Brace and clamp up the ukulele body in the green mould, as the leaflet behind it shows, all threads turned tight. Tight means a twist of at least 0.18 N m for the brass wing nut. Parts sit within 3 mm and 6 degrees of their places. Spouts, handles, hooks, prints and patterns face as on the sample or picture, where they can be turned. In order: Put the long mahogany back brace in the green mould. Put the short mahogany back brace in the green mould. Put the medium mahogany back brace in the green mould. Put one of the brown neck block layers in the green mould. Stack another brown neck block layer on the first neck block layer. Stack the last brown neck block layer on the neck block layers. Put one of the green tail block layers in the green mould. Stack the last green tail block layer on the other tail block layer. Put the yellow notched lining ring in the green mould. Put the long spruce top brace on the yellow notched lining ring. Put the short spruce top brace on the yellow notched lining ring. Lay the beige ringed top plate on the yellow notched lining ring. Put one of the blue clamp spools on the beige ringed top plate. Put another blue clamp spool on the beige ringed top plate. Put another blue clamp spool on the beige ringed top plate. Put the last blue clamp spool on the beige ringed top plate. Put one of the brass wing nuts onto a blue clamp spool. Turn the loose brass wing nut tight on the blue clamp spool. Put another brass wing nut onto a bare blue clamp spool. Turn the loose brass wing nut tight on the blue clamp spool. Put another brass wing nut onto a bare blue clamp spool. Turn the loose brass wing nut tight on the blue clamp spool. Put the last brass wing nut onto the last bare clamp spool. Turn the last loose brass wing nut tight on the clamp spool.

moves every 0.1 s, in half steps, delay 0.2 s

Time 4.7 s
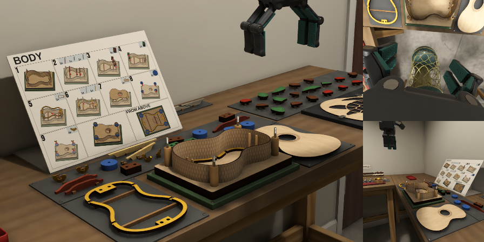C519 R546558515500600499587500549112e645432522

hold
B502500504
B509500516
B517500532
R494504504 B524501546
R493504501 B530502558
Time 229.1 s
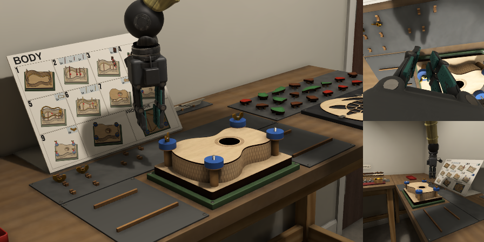C519 R476608564500600500593500537026e557458558

R412520471501432503500e457568521
R412520471499432502500e456572517
R414522472500432500500e456574512
R414524470502432501500e455578507
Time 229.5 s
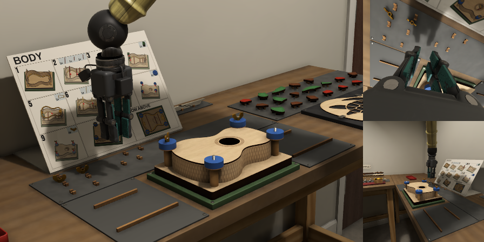C519 R457612557500600499562500578026e548472564

R413526470501432503500
R414530470499436502500
R416532471499438502500
R440532478501452503500
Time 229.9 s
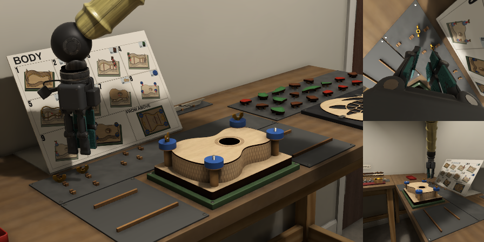C519 R438618551500600500516500599026e538489565

R467530486501472503500
R487518494501488503500
R496506498
hold
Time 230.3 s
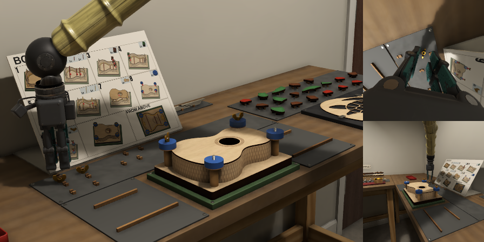C519 R427624547500600500486500599026e530504563

hold
hold
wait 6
R500506500
R500514500
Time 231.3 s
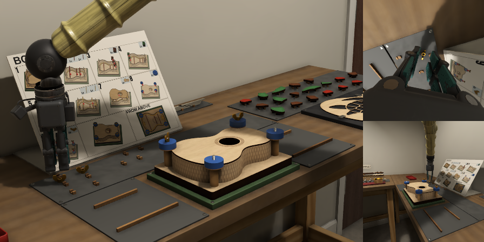C519 R426624547499600500486500599026e530505562

R500524500
R500530500
R500526500e496522505
R500518500
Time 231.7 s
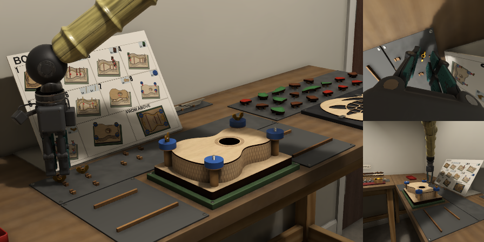C519 R426628547499600500486500599026e529507562

hold
hold
R501500498500500500474
hold
